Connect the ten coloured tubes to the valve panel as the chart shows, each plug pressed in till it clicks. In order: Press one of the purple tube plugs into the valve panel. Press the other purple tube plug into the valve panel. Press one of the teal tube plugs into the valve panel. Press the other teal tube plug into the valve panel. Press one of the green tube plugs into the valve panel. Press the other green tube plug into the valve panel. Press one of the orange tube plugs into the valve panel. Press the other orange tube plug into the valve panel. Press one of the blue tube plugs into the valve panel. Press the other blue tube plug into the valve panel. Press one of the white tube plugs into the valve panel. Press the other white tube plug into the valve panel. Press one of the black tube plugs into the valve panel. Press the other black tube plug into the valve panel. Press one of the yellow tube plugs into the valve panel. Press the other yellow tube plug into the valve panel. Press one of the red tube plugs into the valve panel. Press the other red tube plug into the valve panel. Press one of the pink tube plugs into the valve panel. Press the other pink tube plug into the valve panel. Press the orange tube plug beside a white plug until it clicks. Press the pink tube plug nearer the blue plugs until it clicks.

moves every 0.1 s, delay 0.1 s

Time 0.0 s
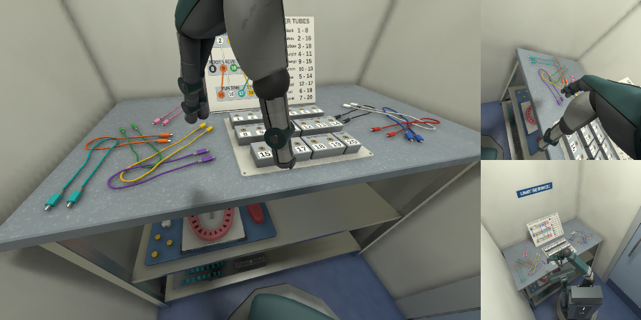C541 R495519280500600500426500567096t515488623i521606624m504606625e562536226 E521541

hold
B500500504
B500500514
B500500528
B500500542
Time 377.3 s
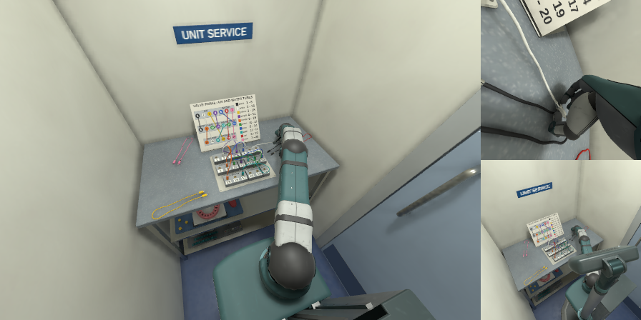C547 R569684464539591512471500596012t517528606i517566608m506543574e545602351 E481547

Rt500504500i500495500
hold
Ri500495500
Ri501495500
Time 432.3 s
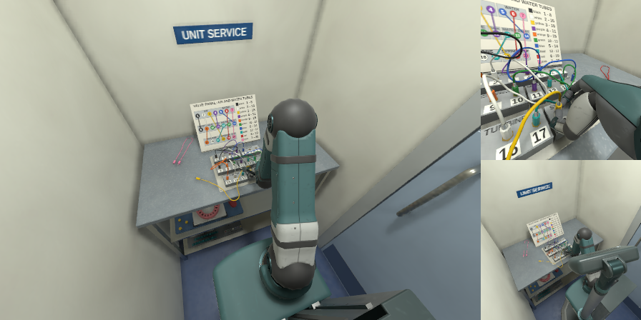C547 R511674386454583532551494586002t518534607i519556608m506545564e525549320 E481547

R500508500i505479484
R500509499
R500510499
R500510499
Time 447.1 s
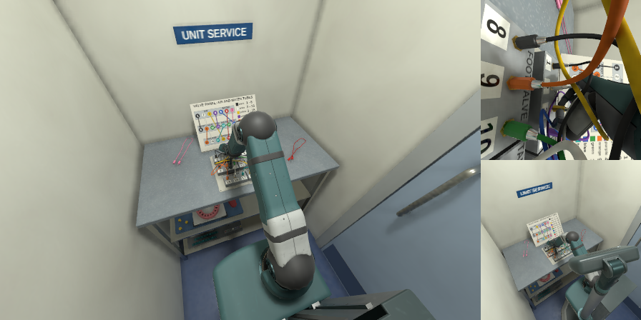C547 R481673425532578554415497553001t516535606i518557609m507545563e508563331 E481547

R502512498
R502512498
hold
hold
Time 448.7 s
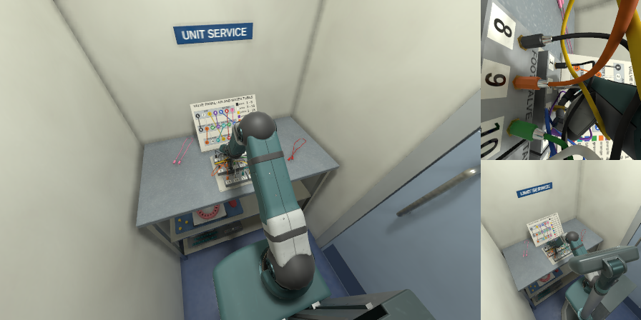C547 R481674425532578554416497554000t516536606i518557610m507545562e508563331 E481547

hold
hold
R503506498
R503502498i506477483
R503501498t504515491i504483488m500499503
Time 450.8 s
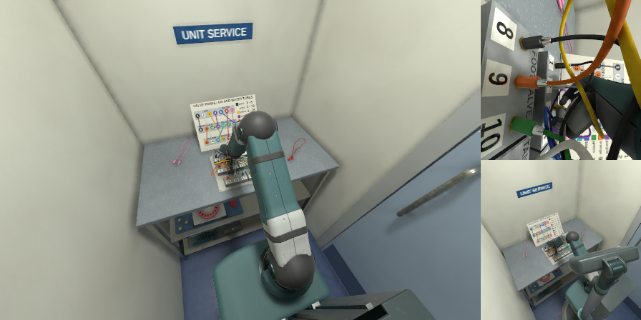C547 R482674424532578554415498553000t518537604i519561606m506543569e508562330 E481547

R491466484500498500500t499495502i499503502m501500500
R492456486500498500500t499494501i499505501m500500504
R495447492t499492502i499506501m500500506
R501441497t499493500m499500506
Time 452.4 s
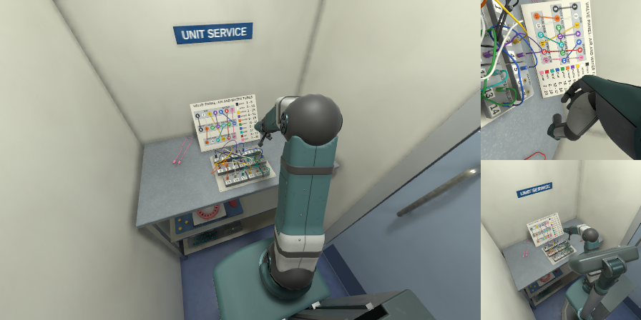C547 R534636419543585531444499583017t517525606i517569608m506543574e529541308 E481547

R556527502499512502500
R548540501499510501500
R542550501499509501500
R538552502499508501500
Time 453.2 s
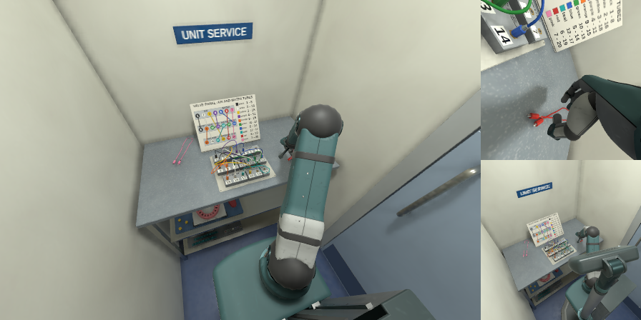C547 R571668420545588514470500595017t517525606i517569608m506543574e544557327 E481547

R509513500500502500500
R503504500
hold
hold
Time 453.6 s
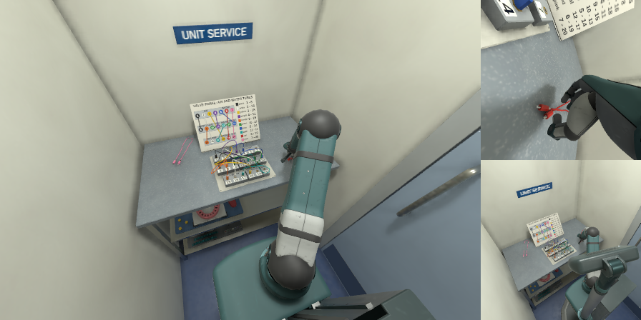C547 R576675420545588513473500596017t517525606i517569608m506543574e547561330 E481547

hold
hold
hold
R499500500
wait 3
R500510500
R500520499
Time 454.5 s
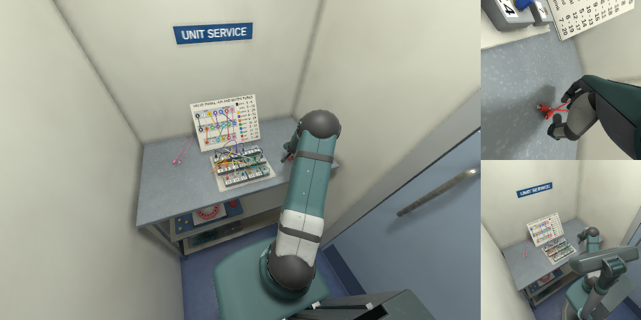C547 R575675420545588513473500596017t517525606i517569608m506543574e547561330 E481547

R500523500
R500520500
R500512500
R500504500
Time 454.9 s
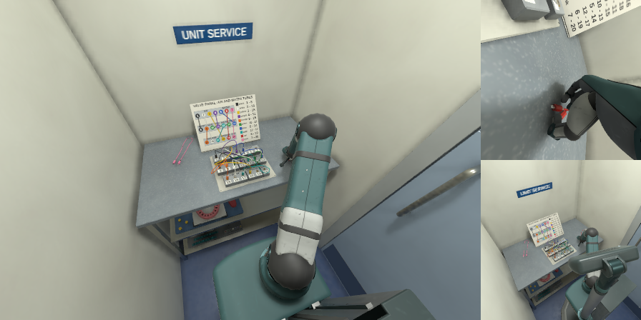C547 R575684420545588513473500596017t517525606i517569608m506543574e548566334 E481547

hold
Rt501505500i501495500
hold
Ri501495500
Ri500495500
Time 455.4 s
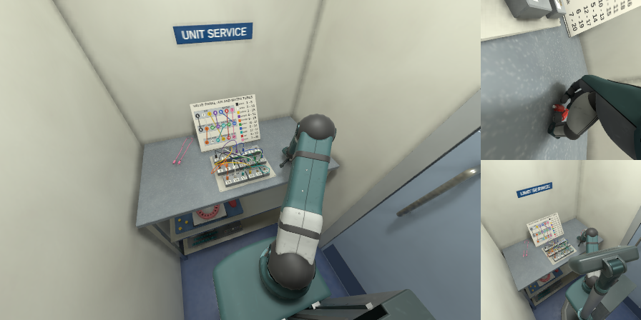C547 R575685420545588513473500596012t517528606i518566608m506543574e548567335 E481547

Rt500501500i500495500
Rt500501500i500495500
Rt500503500i500495500
Rt500504500i500499500
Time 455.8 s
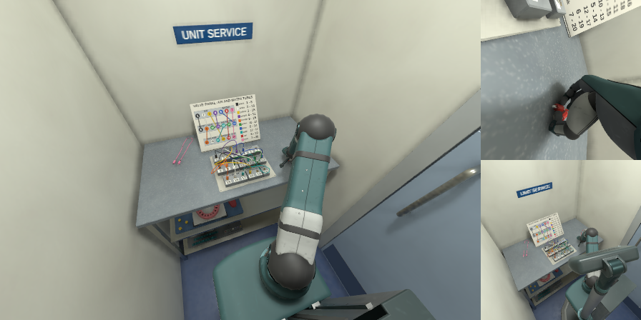C547 R575684420545588513473500596007t517530606i518561608m506543574e548567335 E481547

Rt500503500
Rt500501499i500498498
Rt500502498i501495497m500500498
Rt500503498i501493497m500500497
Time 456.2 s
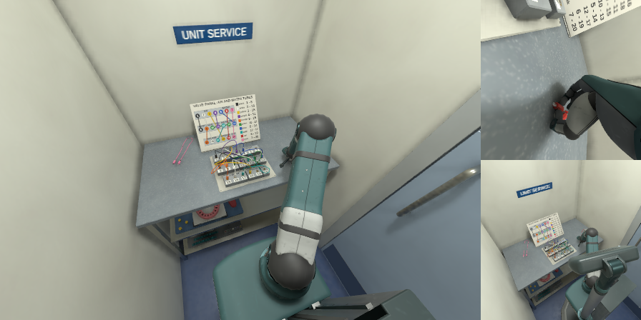C547 R575684420545588513473500596004t517532607i518560608m506543574e548567335 E481547

Ri501495498
Rt500501500i500497500m500500497
Rm500500497
Rm500500497
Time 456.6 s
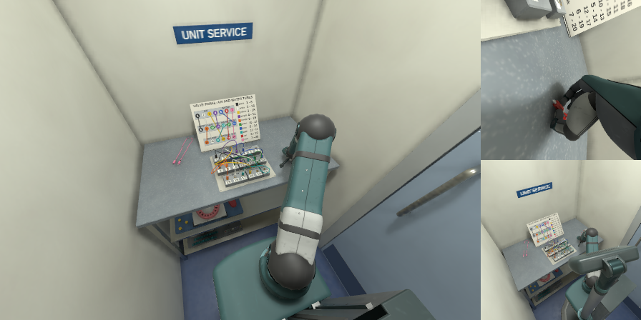C547 R575685420545588513473500596002t517533606i519557607m506543571e548567335 E481547

Rt501502500i501497499m500500497
hold
hold
hold
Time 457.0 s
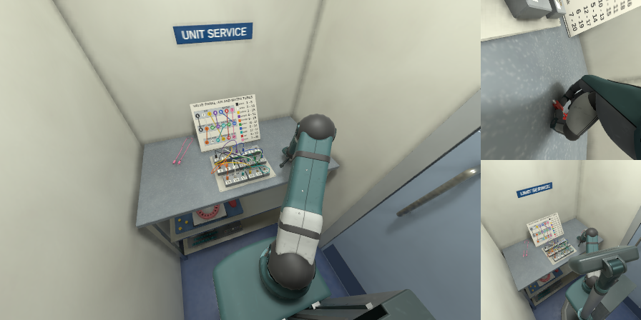C547 R575684420545588513473500596002t518533606i519557608m506543567e548567335 E481547

R497500499499507508500
R493501497498516516500
R491501496498523522500
R490501495499528525500
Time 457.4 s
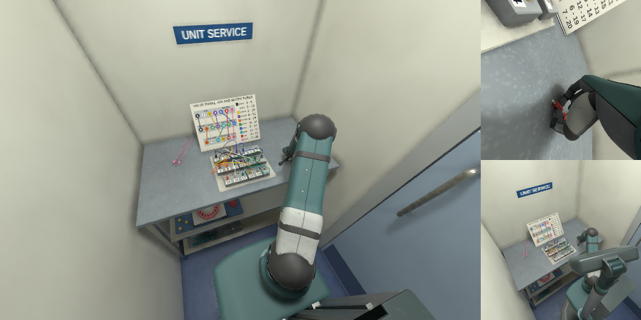C547 R574685420536593507483499599002t518533607i519557608m506543567e548566334 E481547

R490501495501531526500
R490500496504532525500t500503498m500501499
R489500495507532524500
R489500495510532523500i500496498
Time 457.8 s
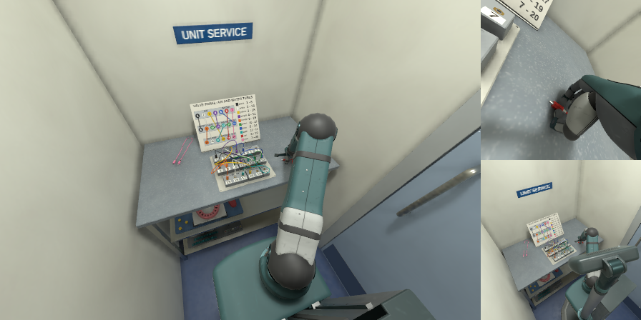C547 R568685417501600500526499597002t518533607i519557608m506543566e548565334 E481547

R489501495514531523500t500503498m500501498
R488501495516529522500
R489501495515523518500t500502499i500497499
R492501496512516514500i501496498
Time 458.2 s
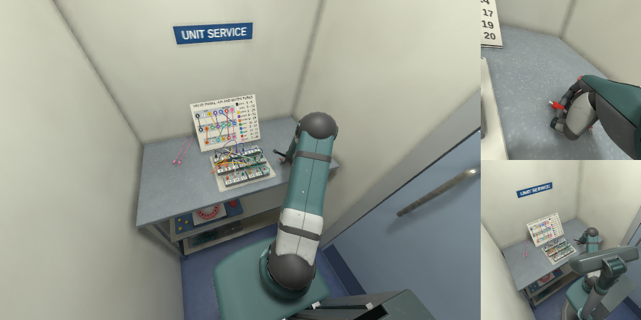C547 R562685416473593524565499576002t518534606i518557608m506545564e547564333 E481547

R495501498507509508500t501503499
R498501499503503503500t501501499i501497498
Rm500500501
R500500500i500497499
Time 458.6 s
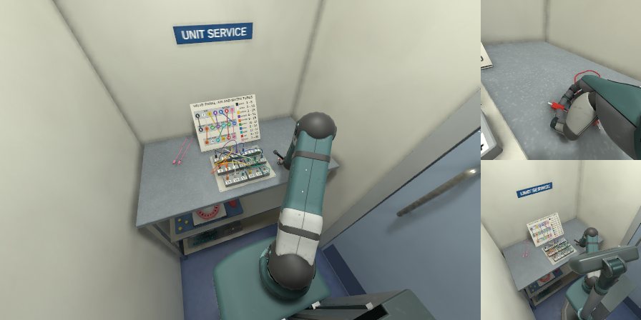C547 R560685416466586539576500565002t518534606i519557608m506545564e547564333 E481547

Rm500499502
R500490500t500503499i501495498m501500500
R500475500t500503498m500500499
R500457500t500504498i501494497m500501498
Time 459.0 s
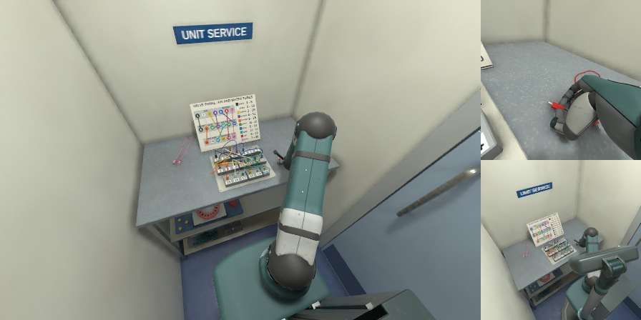C547 R560684415466586539576500565002t518534606i518557608m506544565e546564332 E481547

R500443500
R500435500t500505498i500494497
R500433500t500506497i501493496m500500499
R499433500499499499500t501508497i502492496
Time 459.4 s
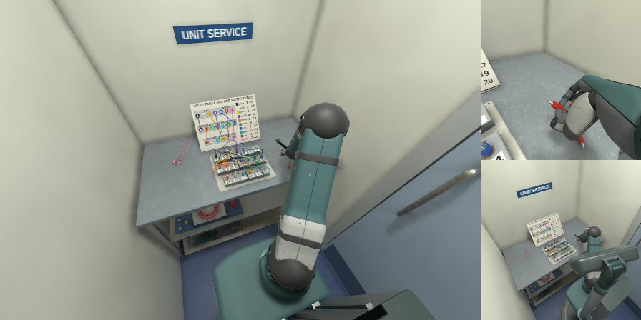C547 R560662416467586539576500565002t518534606i518556608m506545563e543551320 E481547

R497434500499497498500t501509496i502491495
R489444496499488490500t501510496i502490495
R478458491497477479500t501510495i501489494
R471476487496469472500t501509496i501491495
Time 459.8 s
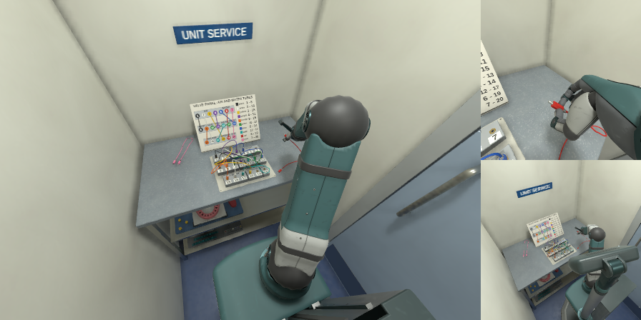C547 R559636415469588536571496570001t518535606i519556608m506545563e538540305 E481547

R469490486497467470500t501510495i502490494
R468498486498467469500
R467500486498467469500
R467501485499467469500
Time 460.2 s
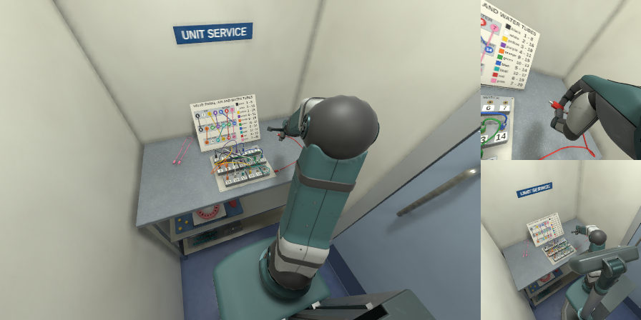C547 R548630408496597525527477594001t518535606i519556608m506545563e534536296 E481547

R467501484500467469500
R468501483501467468500
R468502483501468468500
R469508483502469468500
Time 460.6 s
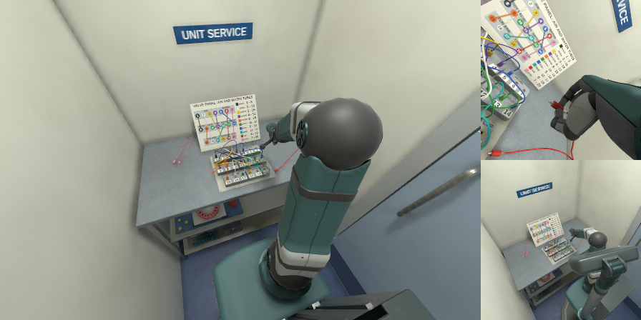C547 R537630402528591530471478593001t518535606i519556608m506545563e530534289 E481547

R470515483503470469500
R477529486503477476500
R485542491502485485500t501508496
R492551497501493493500t501509496
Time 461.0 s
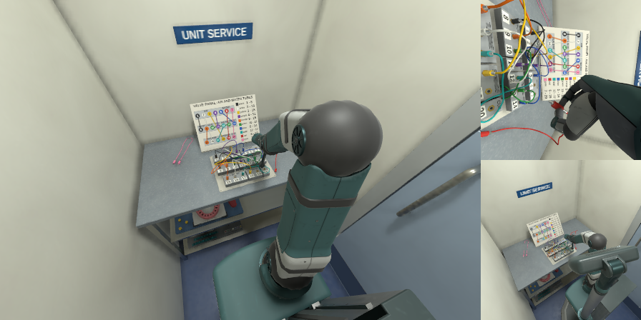C547 R526635396547573550430496571001t518535606i519556608m506545563e528534288 E481547

R497553499t501505498i501493496
R498546499t501504498i501495497
R499535499
R499521500t500504498
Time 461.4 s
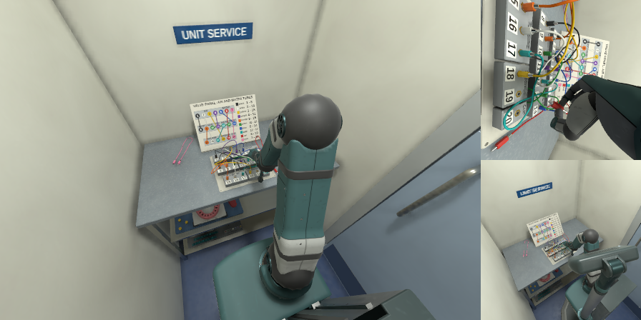C547 R525656395548570553426500567001t518534606i519556608m506545563e526540305 E481547

R499509500
hold
hold
hold
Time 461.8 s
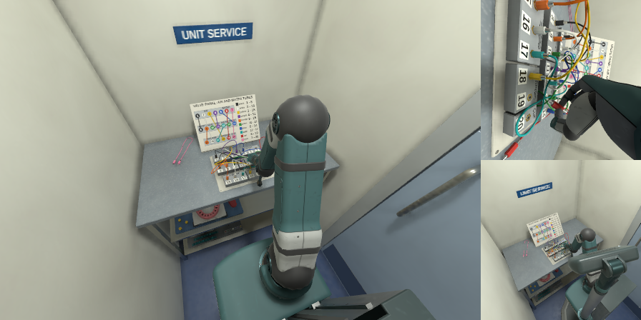C547 R524662395548570554426500567002t518534606i519556608m506545563e526543311 E481547

hold
hold
hold
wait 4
R501510500507498498500
